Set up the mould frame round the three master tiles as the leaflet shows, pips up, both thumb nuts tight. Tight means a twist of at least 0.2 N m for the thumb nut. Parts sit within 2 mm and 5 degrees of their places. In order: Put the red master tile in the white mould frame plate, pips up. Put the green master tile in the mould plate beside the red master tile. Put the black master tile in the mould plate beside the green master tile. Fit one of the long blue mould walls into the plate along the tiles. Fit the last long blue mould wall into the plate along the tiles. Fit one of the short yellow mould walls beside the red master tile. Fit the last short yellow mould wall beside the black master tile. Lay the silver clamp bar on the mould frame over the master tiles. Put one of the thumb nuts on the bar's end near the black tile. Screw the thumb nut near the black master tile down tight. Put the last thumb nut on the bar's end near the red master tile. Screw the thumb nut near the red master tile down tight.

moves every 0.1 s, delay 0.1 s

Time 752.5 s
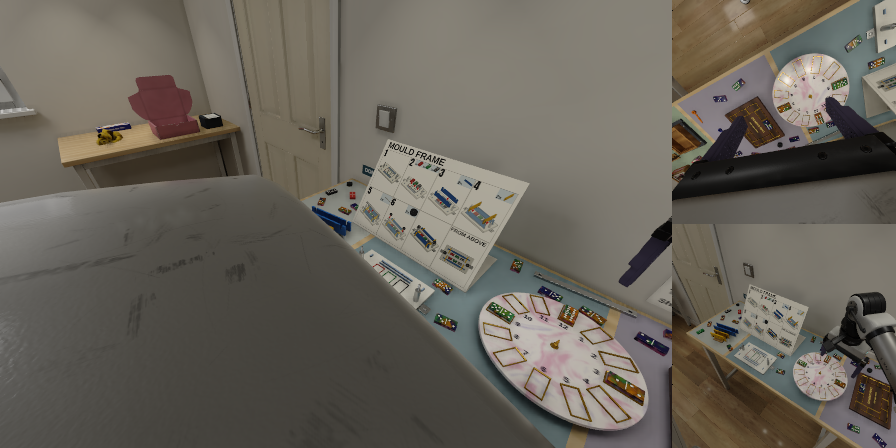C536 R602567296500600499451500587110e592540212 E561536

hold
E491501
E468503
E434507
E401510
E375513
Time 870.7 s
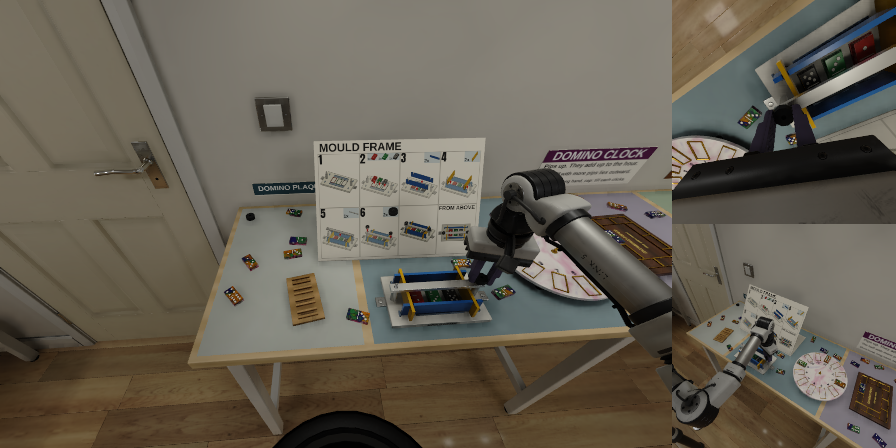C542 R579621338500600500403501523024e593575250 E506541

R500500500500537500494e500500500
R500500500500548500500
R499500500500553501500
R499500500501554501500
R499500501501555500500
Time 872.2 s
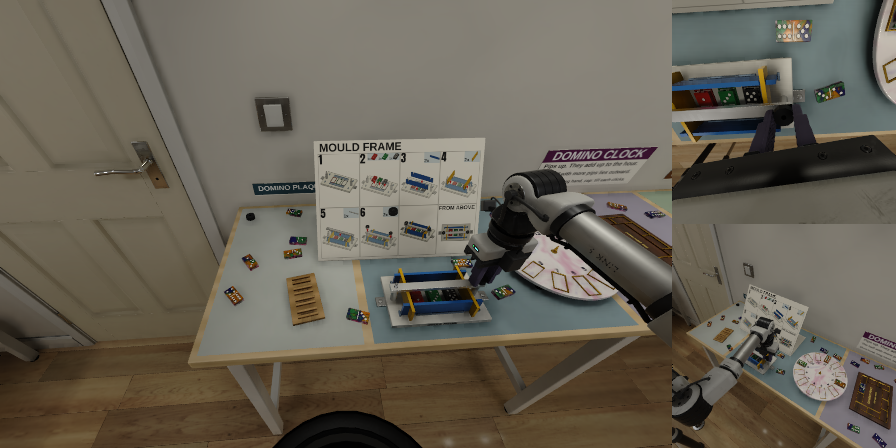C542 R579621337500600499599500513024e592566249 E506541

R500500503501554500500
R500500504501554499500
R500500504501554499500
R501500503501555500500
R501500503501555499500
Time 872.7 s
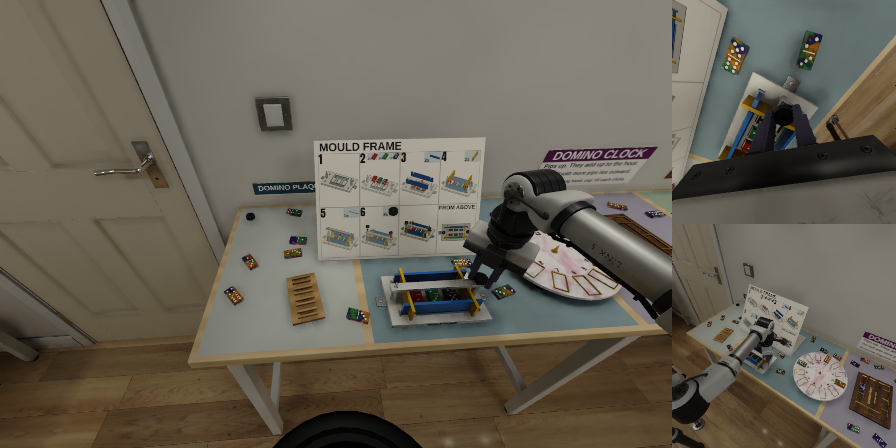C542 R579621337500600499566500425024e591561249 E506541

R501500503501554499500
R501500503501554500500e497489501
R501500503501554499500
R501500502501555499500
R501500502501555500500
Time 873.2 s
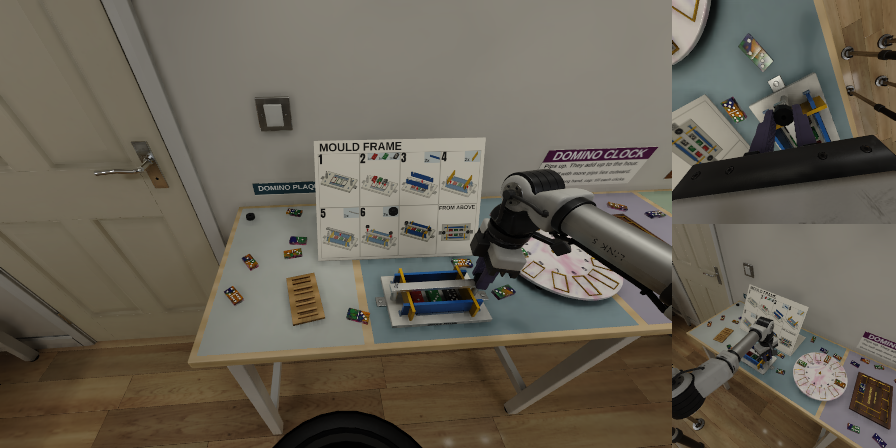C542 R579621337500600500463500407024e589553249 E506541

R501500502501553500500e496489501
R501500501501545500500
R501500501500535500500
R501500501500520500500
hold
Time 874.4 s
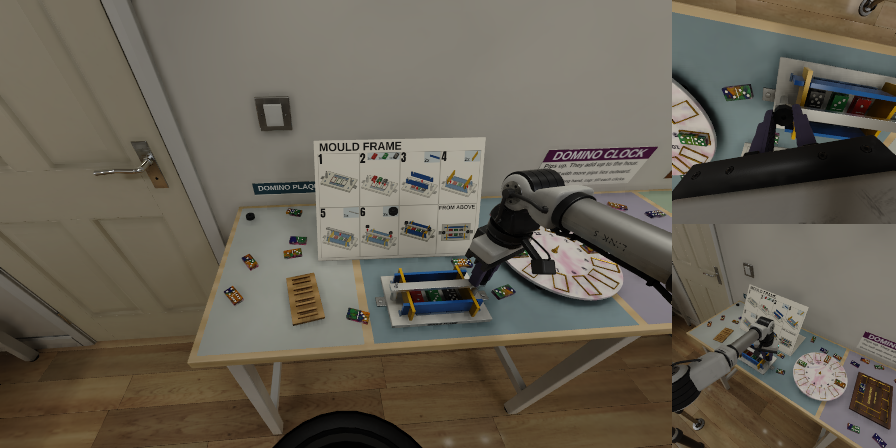C542 R579621338500600499411500455024e587548250 E506541

R500500501500484500500
R499500500500469500500
R500500499500455499500
R501500499500448499500
R500500500500447500500
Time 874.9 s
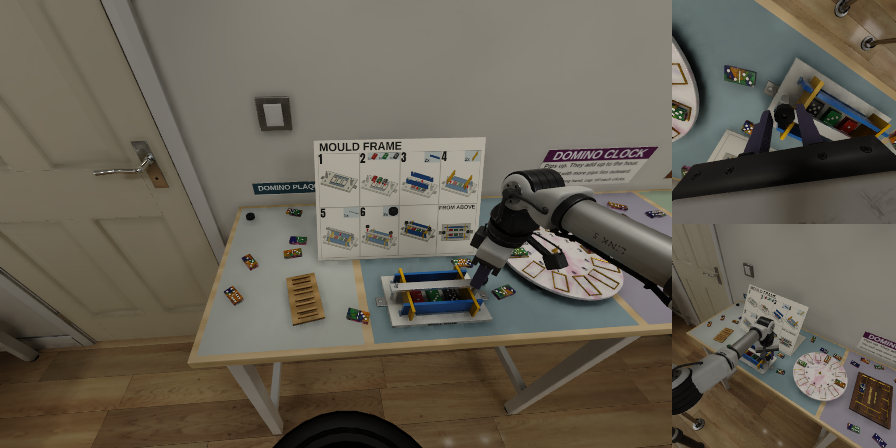C542 R579621338500600500438500421033e588551249 E506541

R500501500500447500500e505516500
R500500500500447500500
R500500500500447500500
R500500500500447500500
R500500500500447499500
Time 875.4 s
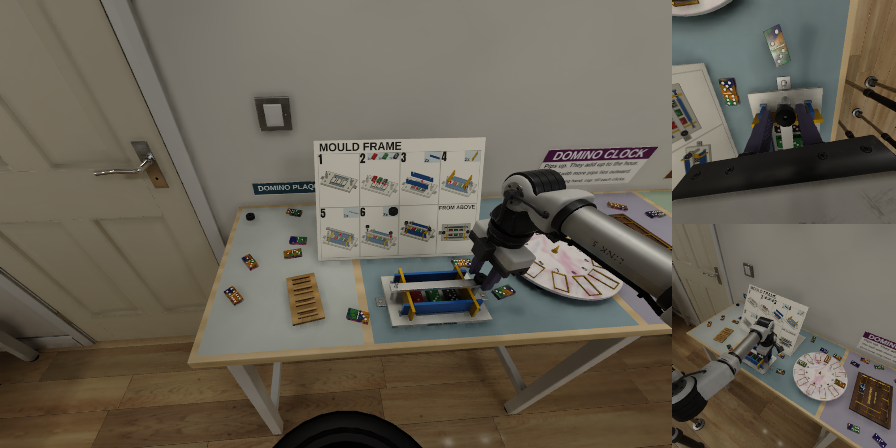C542 R579621338500600500530500405033e591558248 E506541

R500500500500447499500
R500500500500447500500
R500500500500447500500
R500500500500447500500
R500500500500447499500
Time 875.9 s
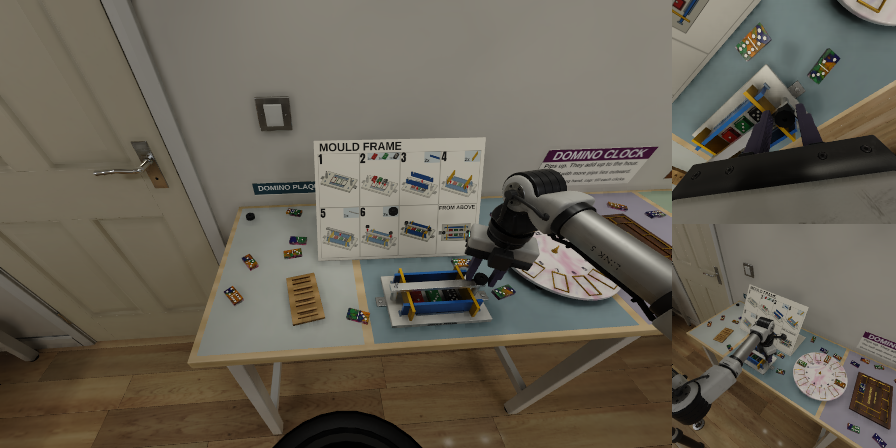C542 R579621338500600500596500471033e592563248 E506541

R500501500500447499500e502512502
R500500500500447500500
R500500500499447500500
R500500500500447500500
R500500500500446500500
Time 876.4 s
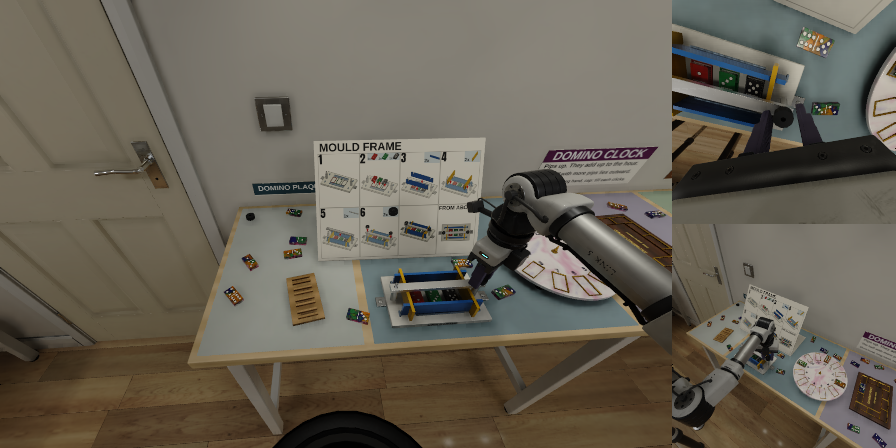C542 R579621338500600500578500563033e593569249 E506541

R500500500500447500500
R500500500500447499500
R500501500500447499500
R500500500500447500500
R500500500499447500500
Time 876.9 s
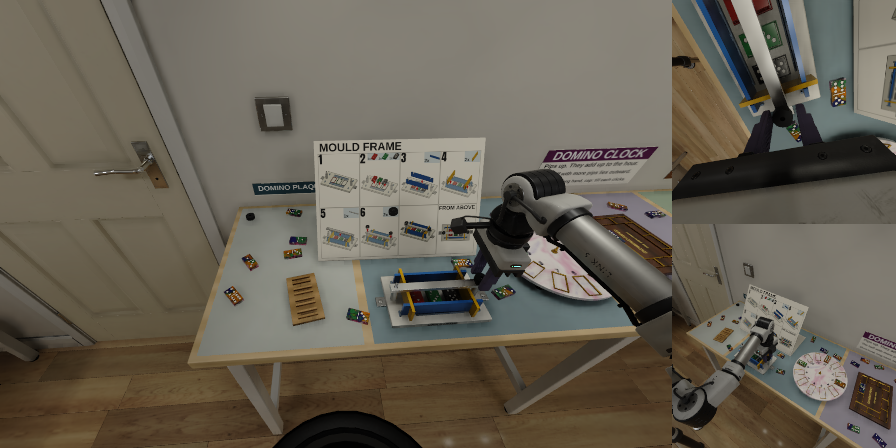C542 R579621338500600500482500598033e593573250 E506541

R500500500500447500500
R500500500500447500500
R501500499500452499500
R500500500500459499485
R500499500500473500500
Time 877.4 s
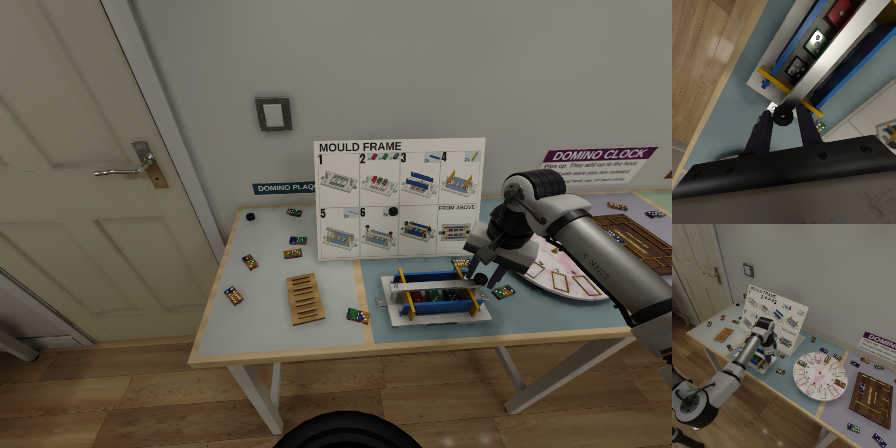C542 R579621338500600500414500552033e593574250 E506541

R500498500500487500500
hold
R500499500500502500500
R500499500500512500500
R500499500500523500493e500501501
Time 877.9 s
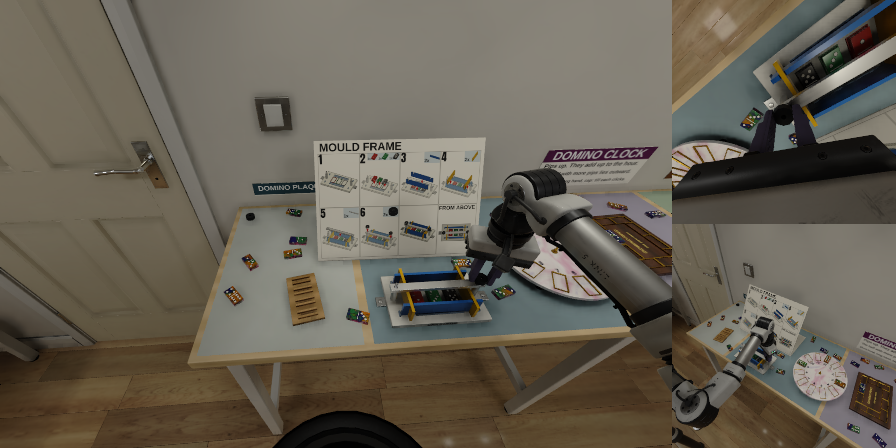C542 R579621338500600500404500529024e593575250 E506541

R500499500500536500504
R499499500500547500500
R499499500500552500500
R499499500500553501500
R499499501500554501500
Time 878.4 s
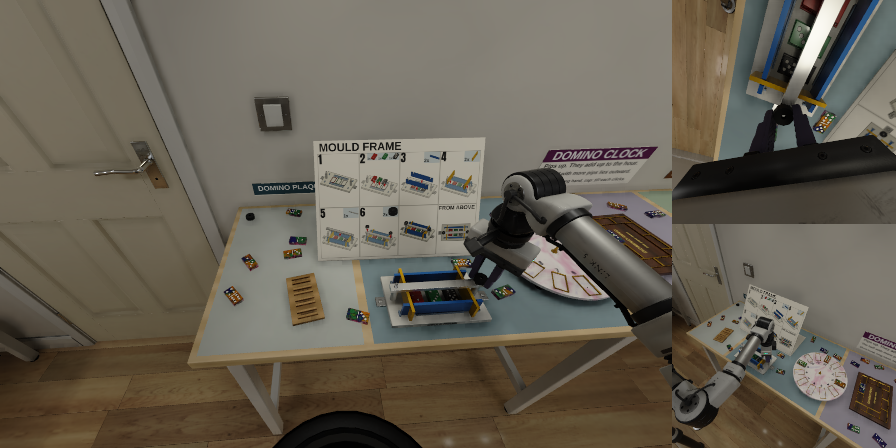C542 R579621338501600500445501583024e593573250 E506541

R499499501501554501500
R499499501501553501500
R499499502501553501500
R499499502501553500500
R499499502501554500500
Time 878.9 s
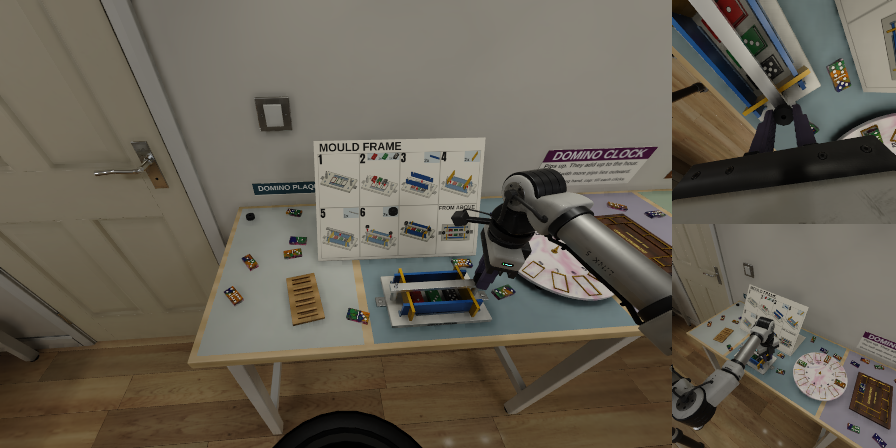C542 R580621337500600499538501592024e593570249 E506541

R499499502501554500500
R499499503501553500500
R499499503501553500500e499495500
R499499503501553500500
R500499503501553500500
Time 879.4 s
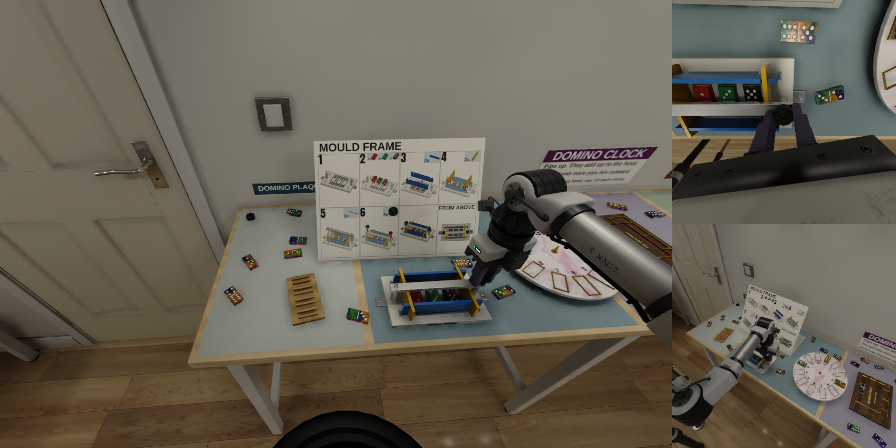C542 R579621337500600499598501520024e592566249 E506541

R500499503501554499500
R500499503501554499500
R500499503501553499500
R501499503501553499500
R501500503501553499500
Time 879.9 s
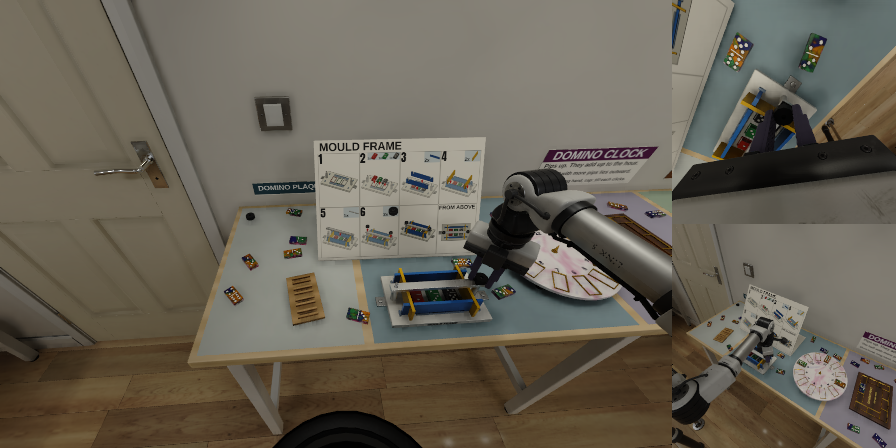C542 R579621337499600499564500424024e591559248 E506541

R501500503501554499500e498491500
R501500503500554499500
R501500502500553499500
R501500502500553499500
R501500502500554499500
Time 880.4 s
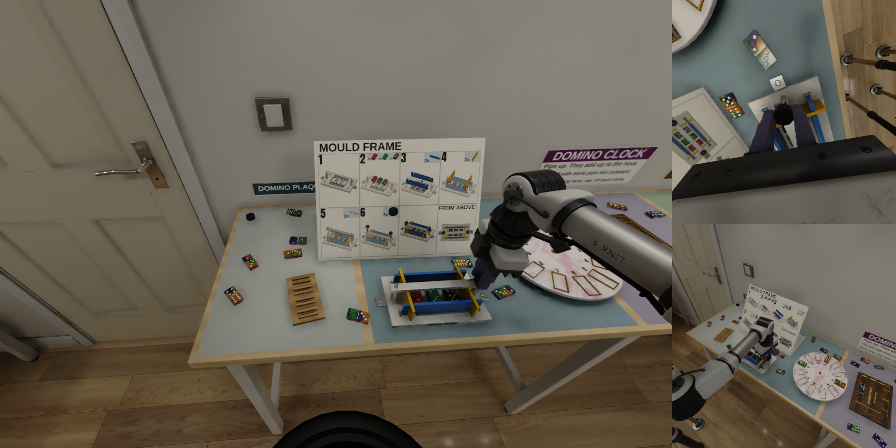C542 R579621337500600500482500402024e590555249 E506541

R501500502500552500500
R501500501500545500500
R501499501500535500500
R501499501500520500500
hold
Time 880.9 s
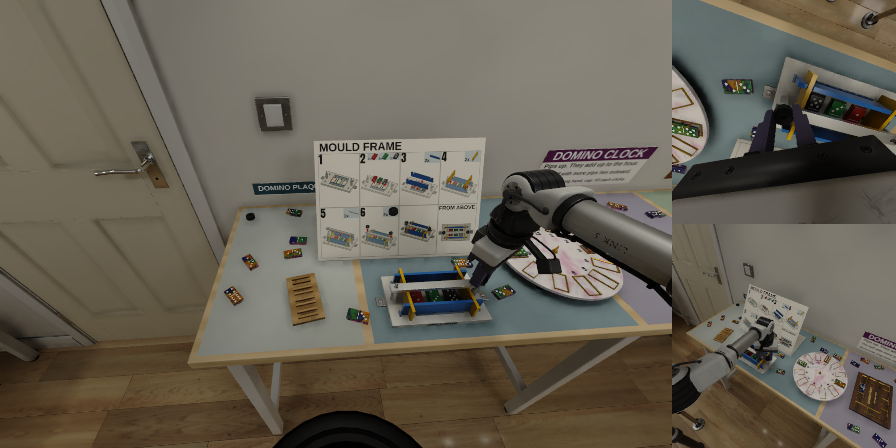C542 R579621337500600500414500449024e587548249 E506541

hold
hold
R500499501500498500510
R500499501500496500509
R500499501500491500500
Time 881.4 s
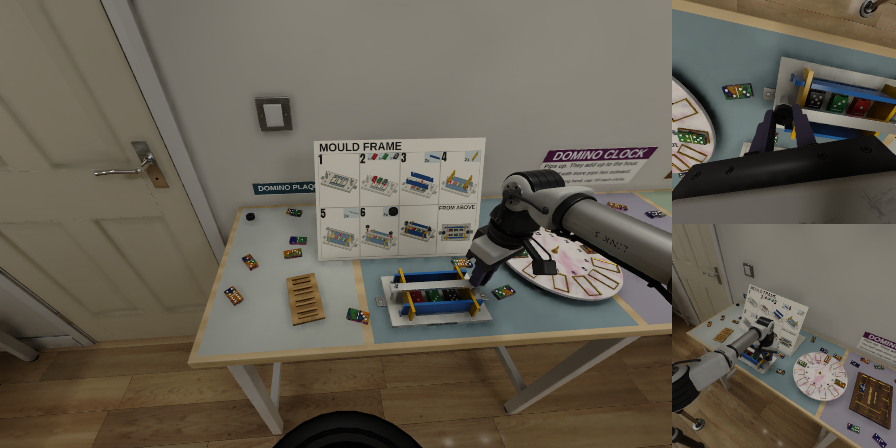C542 R579621338500600500412500453024e587548249 E506541

R501499501500484500500
R500500500500469500500
R500501500500455499500
R500501500500448499500e506517499
R500500500499447500500
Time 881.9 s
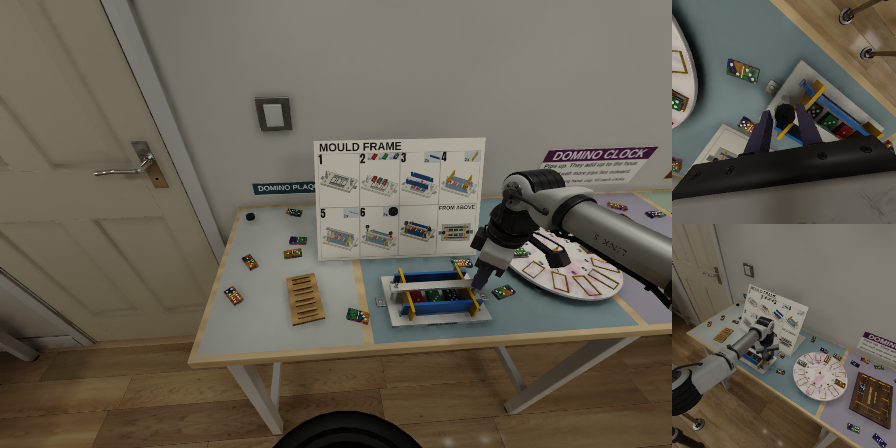C542 R579621338501600500447501415033e588551249 E506541

R500500499499447500500
R500500500500447500500
R500500500500447499500
R500500500500447499500
R500500500500447500500
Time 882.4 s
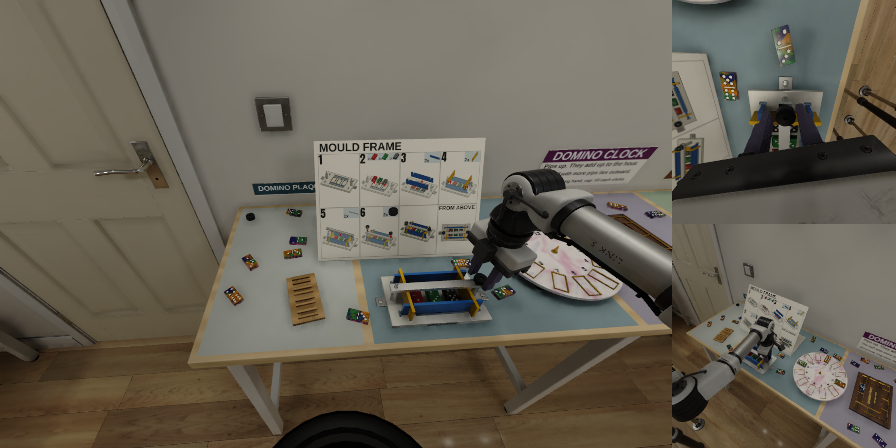C542 R579621338501600500541500409033e591558249 E506541

R500501500500447500500
R500500500500447500500
R500500500500446500500
R500500500500447500500
R500500500500447499500e502512501
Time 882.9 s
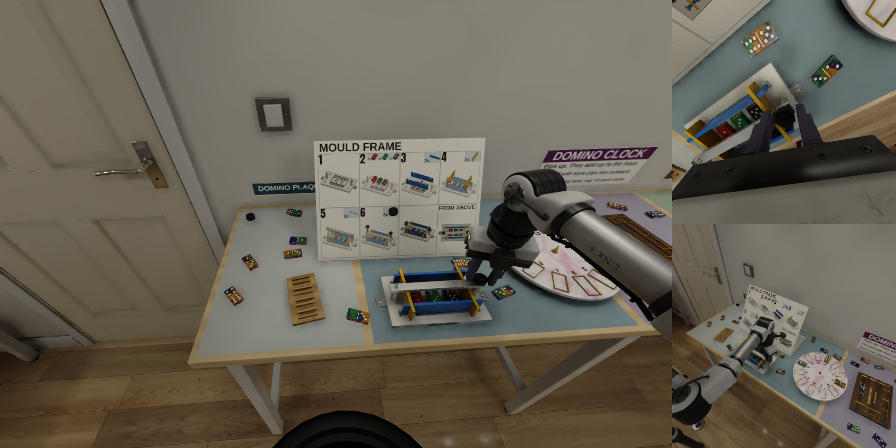C542 R579621338500600500600500492033e592565249 E506541

R500500500500447499500
R500500500500447500500
R500500500499447500500
R500500500500447500500
R500500500500447500500
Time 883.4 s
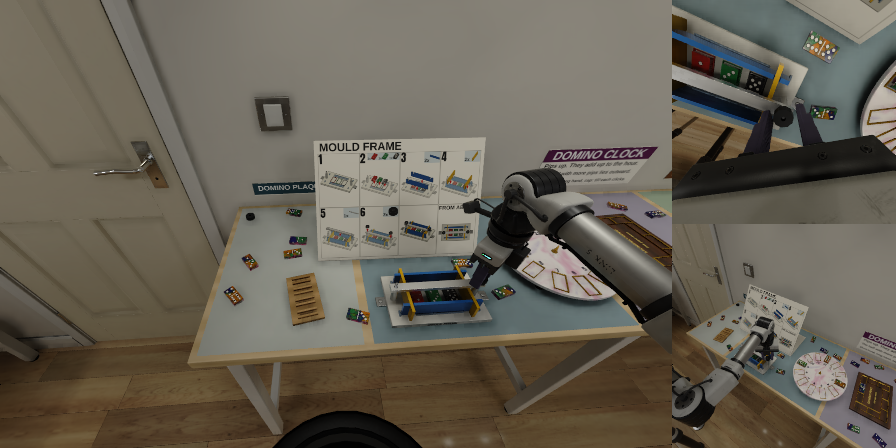C542 R579621338500600500570500571033e593568249 E506541

R500500499500447500500
R500500500500447499500
R500500500500447499500
R500500500499446500500
R500500500499446500500
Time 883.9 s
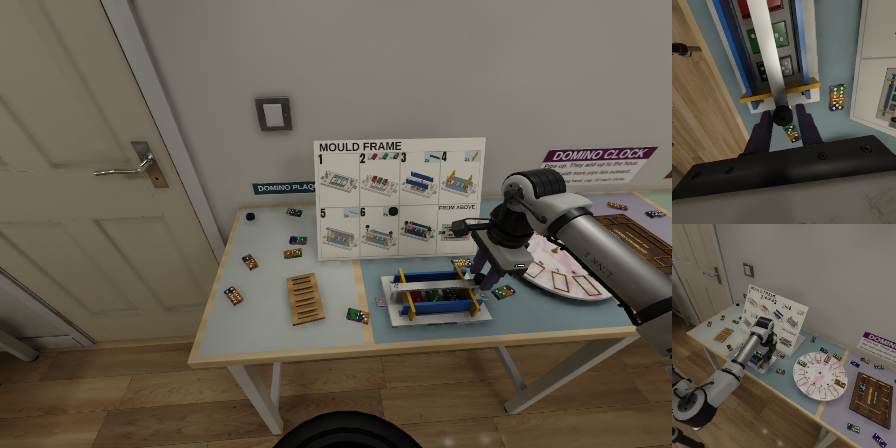C542 R579621338500600500481500598033e593572249 E506541

R500501500500447500500
R500500500500448500500
R501500500500452500500
R500500500500459500485
R500500500500473500500
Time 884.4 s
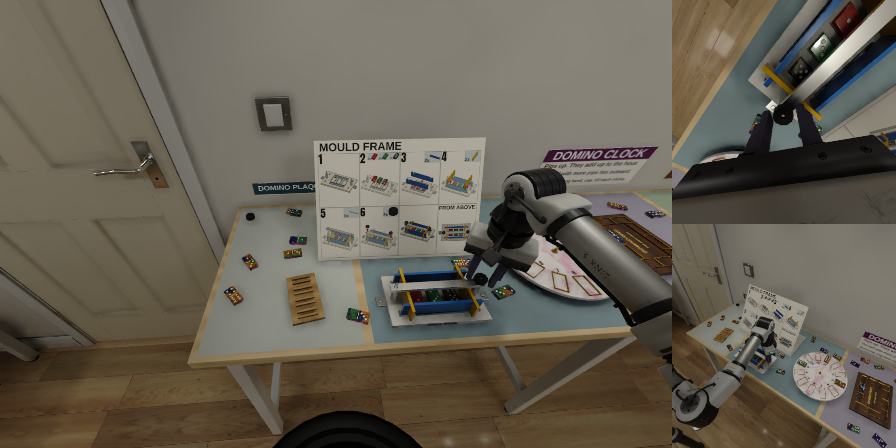C542 R579621338500600500407500538033e593575250 E506541

R500499500500487499500
hold
R500499500500502500500
R500499500500512500500
R500499500500523500494e500501501
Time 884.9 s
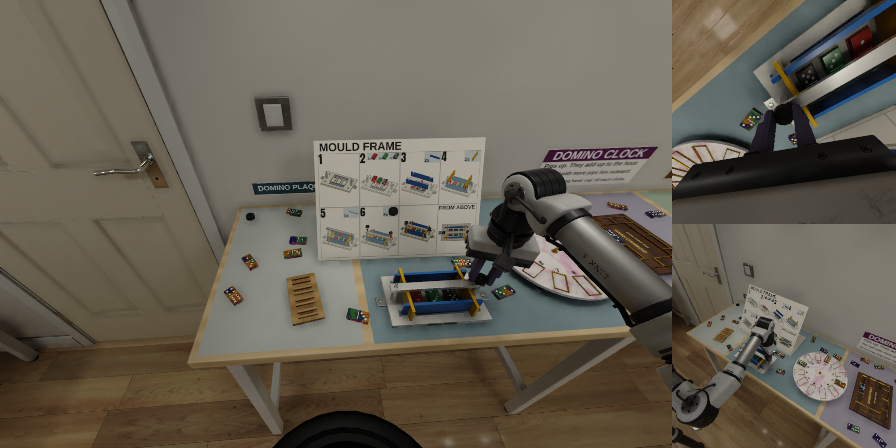C542 R579621338500600500406500533024e593575250 E506541

R500499500500537500500
R499499500500547500500
R499499500500552500500
R499499500500553500500
R499499501500554500500
